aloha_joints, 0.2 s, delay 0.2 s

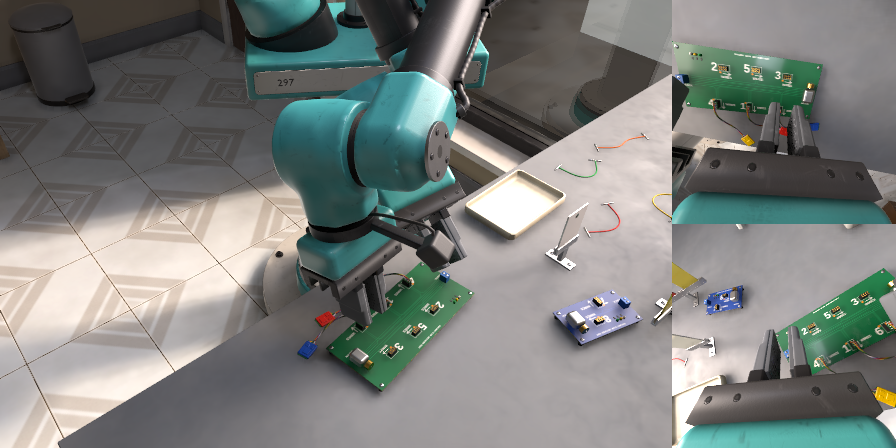R joints -19 54 103 12 -25 161, 718 6 56, 72 38 -58, 36 -92 -15, 14. L joints -21 76 41 144 -67 -106, 781 -100 56, 20 18 -96, 64 -77 -1, 13. Camera 1187 -171 545, -74 8 -67, 10 99 0
[-0.359, 1.318, 0.724, 2.517, -1.161, -1.853, 0.14, -0.331, 0.946, 1.798, 0.202, -0.434, 2.802, 0.15]

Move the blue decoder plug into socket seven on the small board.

[-0.342, 1.332, 0.708, 2.531, -1.162, -1.836, 0.14, -0.324, 0.955, 1.792, 0.139, -0.426, 2.837, 0.72]
